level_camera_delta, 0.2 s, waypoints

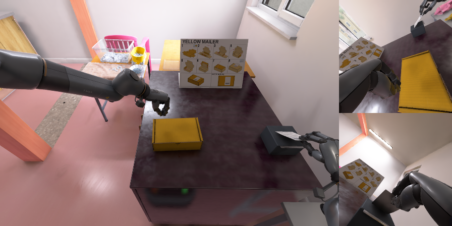R 507 478 318, 1 55 83, 1 -83 55, 0, tips 17 43 123, 24 55 124, 6 54 124, -13 41 58. L -32 484 469, 7 100 -3, -87 5 -50, 0, tips 17 -42 123, 24 -53 125, 6 -50 124, -13 -41 61. Base. Head 0 46. Camera 1476, 0 72 70, 100 0 0

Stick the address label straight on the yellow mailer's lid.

R499465494501500500500t502516494i499490496m500492496r500501499 L500500500t501496499i500501499m500500499r500500500 B500500500
